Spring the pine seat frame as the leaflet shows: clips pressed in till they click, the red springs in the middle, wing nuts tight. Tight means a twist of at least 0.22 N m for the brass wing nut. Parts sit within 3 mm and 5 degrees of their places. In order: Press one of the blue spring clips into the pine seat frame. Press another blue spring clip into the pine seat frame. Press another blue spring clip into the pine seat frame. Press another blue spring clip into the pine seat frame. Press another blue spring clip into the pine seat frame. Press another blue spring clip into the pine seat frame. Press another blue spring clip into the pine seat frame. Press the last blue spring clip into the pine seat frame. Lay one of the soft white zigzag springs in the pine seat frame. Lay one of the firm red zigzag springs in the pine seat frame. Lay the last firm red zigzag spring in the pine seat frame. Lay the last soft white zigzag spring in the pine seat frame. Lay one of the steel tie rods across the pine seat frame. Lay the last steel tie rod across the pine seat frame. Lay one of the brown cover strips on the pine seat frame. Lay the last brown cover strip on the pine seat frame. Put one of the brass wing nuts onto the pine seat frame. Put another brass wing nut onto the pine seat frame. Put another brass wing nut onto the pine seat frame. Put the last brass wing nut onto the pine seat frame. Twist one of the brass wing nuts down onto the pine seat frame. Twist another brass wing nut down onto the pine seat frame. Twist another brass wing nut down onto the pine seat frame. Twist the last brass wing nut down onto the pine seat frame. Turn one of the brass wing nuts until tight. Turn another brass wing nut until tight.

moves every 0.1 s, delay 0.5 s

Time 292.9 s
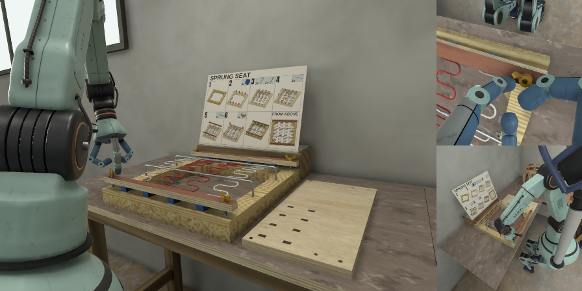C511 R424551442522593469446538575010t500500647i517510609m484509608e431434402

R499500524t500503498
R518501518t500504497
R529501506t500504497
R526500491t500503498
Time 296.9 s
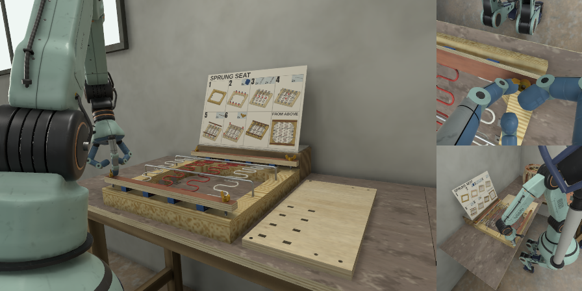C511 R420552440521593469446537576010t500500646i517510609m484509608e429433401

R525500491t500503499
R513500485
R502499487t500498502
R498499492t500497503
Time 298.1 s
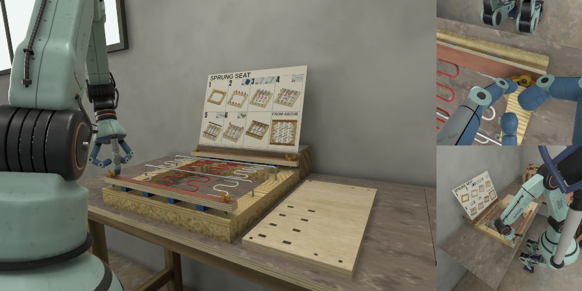C511 R424552442521593469446537576012t500503646i517510609m484509608e431434402

R496500496
R496500497
R496499497
R495500497
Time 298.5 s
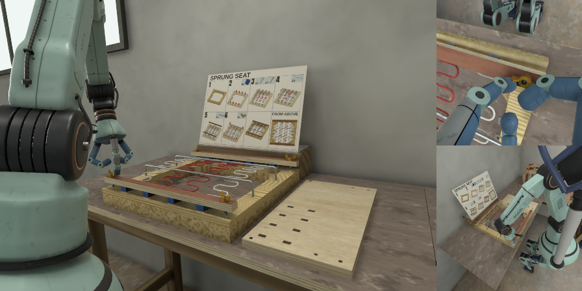C511 R423552442521593469446537576010t500501646i517510609m484509608e430434402

R494500496
R494500496t500499501
R494500497
R494500498t500501500
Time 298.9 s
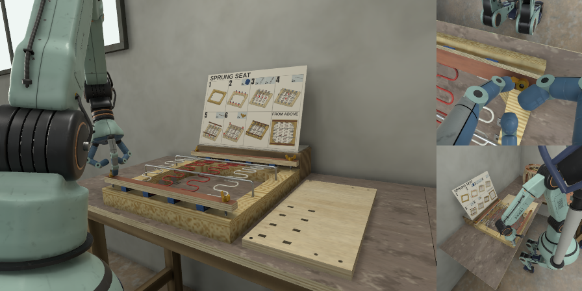C511 R422552441521593469446537576011t500499647i517510609m484509608e430433401

R494500498t500502499
R494500499t500504498
R493500499
R493500500t500506497
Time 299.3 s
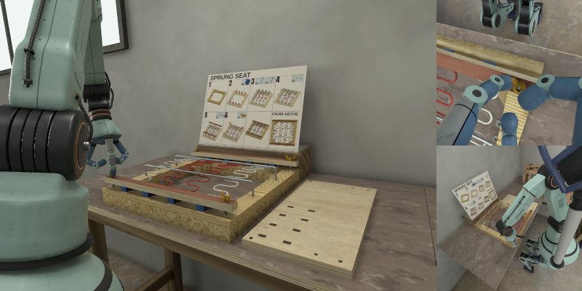C511 R420552440521593469446537576012t500497648i517510609m484509608e430433401

R493500501t500507497
R493500501t500508496
R494500501t500509495
Rt500510495
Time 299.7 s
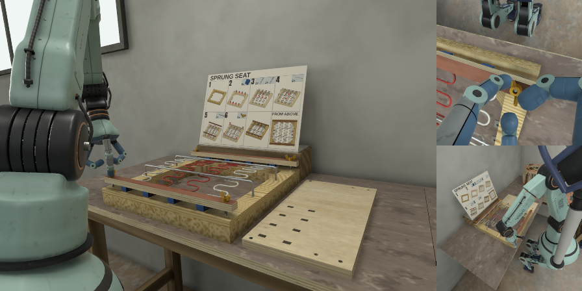C511 R419552440521593469446538575013t500495649i517510609m484509608e429433401

Rt500511494
Rt500512493
Rt500513493
Rt500513492
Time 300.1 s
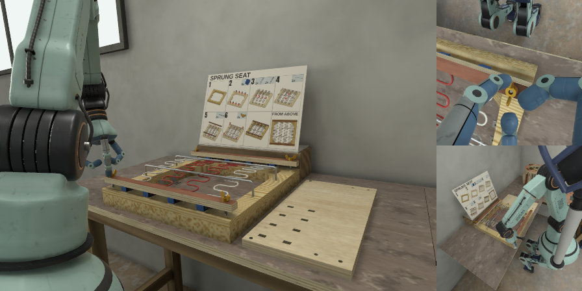C511 R417552440521593469446538575013t500495650i517510609m484509608e429434402

R496500502t500513492
Rt500514492
Rt500514492
R495499503
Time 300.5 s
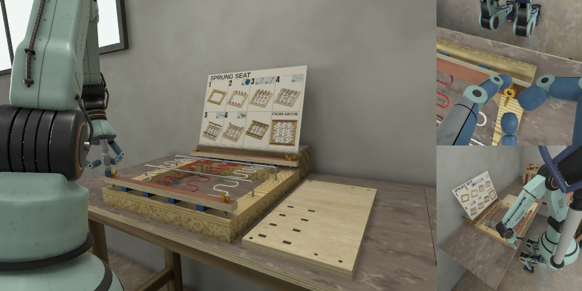C511 R417552440521593469446538575013t500496649i517510609m484509608e429434402

R494499504t500514491
R494499504t500515491
R494499504
R494499505t500516490
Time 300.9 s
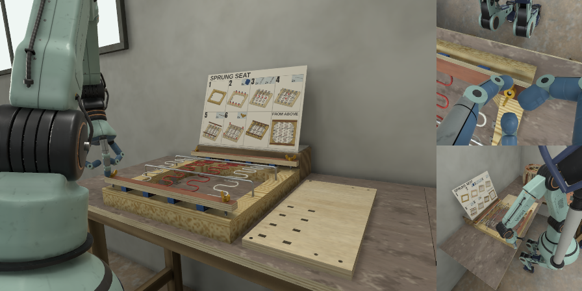C511 R417552440521592469446538575012t500497648i517510609m484509608e428434402

R494499505
R494500506t500517489
R494500506t500518489
R494499506t500518488
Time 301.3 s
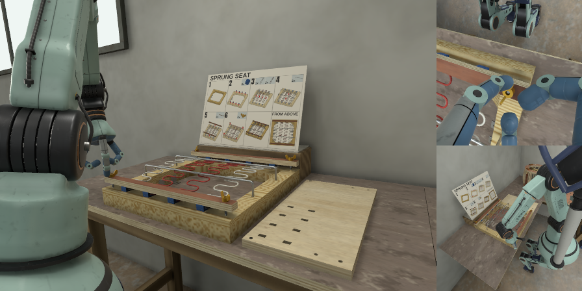C511 R416552440521592468446538575012t500497648i517510609m484509608e428434402

R495499507t500519488
R495500507t500520487
R495499507
R495499508t500521486
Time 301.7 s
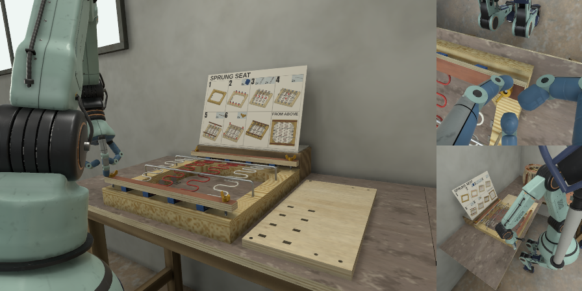C511 R416552441521592468446538575012t500497648i517510609m484509608e428434403

R495500509t500522485
R496499509
Rt500523484
R497499509t500524484
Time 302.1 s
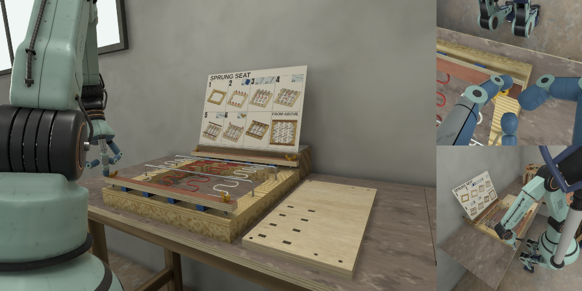C511 R415552441522592468446539575012t500496649i517510609m484509608e427435404

Rt500524483
R497499509t500525483
Rt500525482
Rt500526481
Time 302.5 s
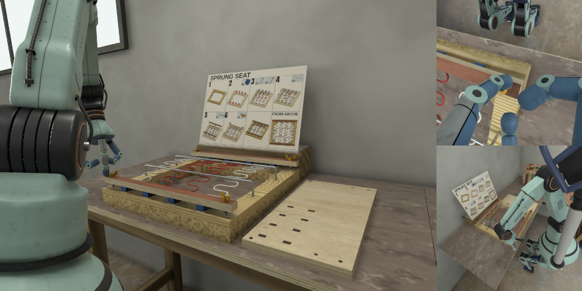C511 R415552442521592468447539575012t500496649i517510609m484509608e427435404

hold
R498499507t500527480
R498499500t500527480
R498497494t500527480
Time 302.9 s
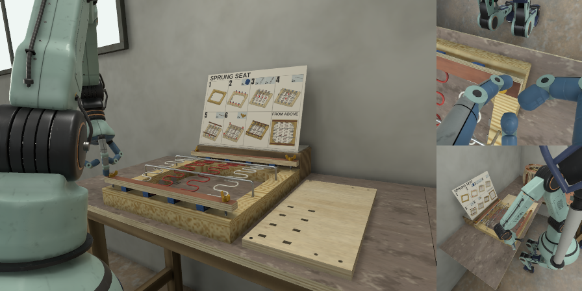C511 R415552442521592468447539575012t500496649i517510609m484509608e427435404

R499488495
R503479498
R519481489t500494505
R536487479t500484514
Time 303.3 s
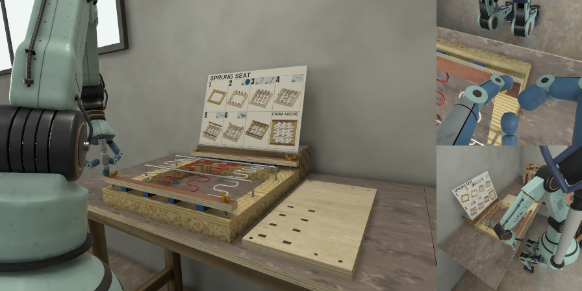C511 R415552441521592468447539575011t500499647i517510609m484509608e428434404

R545493474t500483514
R547498473t500487509
R548500472t500490506
R548500472
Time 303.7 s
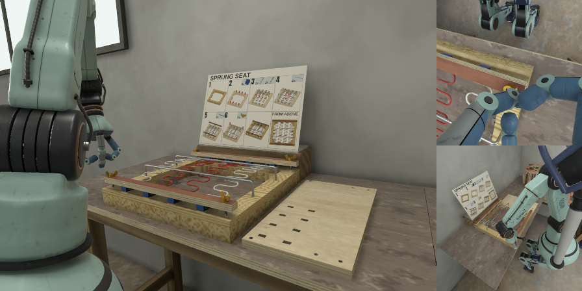C511 R417546439521593469446537576026t500524629i517510609m484509608e431431396

R549500471t500496502
R548500472
R548500472
R549500471
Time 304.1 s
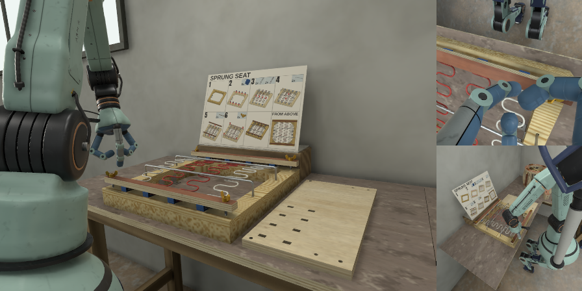C511 R436543427520593469446537576013t500505644i517510609m484509608e437427382

R548500471
R548499472
R549499472
R548500472
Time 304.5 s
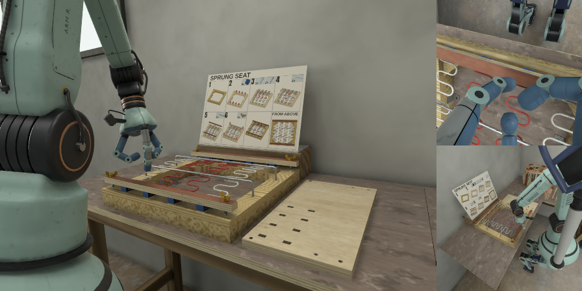C511 R457543415520593469446536576010t500500647i517510609m484509608e437425371

R549500472
R548502473
R540509477
R530516483499499498500
